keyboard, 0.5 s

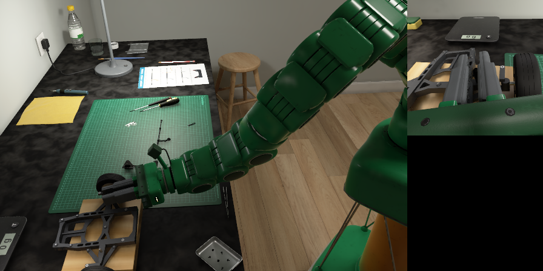R -234 582 593, -97 13 -22, -24 -12 96, 13. Camera 1431, -1 58 82, 100 2 0

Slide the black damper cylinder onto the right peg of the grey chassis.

> d1 r14 s1
